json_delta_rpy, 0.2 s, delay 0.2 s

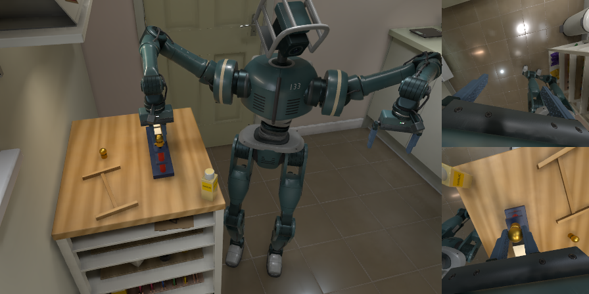R 368 -391 1158, 0 1 -100, 45 -89 -1, 27. L 308 382 1209, 0 0 -100, 0 -100 0, 110. Base. Camera 1250 3 1845, -78 -15 -61, -20 98 2

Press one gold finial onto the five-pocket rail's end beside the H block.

{"right": {"position": {"x": 0.0, "y": 0.0, "z": -2.1}, "grip": 0.00}}
